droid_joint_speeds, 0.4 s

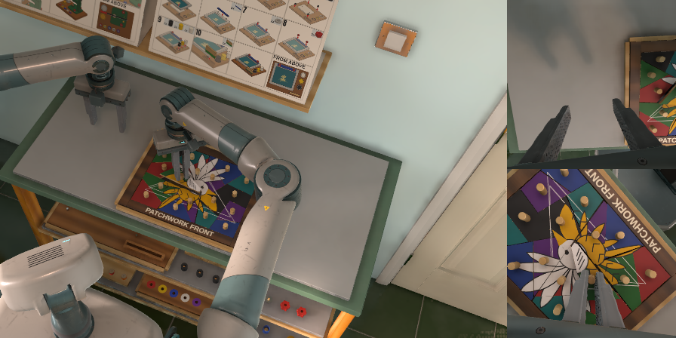R joints 96 4 -99 74 -78 91 -150, 620 48 63, -12 -9 -99, -64 77 1, 11. L joints 106 43 -100 94 101 -91 -124, 640 271 149, 0 0 -100, 10 -99 0, 70. Torso joints 601. Base. Camera -192 -312 1451, 54 11 -83, 34 -93 10

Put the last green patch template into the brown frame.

[-0.02, 0.00, -0.01, 0.00, -0.02, -0.02, 0.00, 1.00, 0.00, 0.00, 0.00, 0.00, 0.00, 0.00, 0.00, 0.45, 0.000, 0.000, 0.000, 0.000]
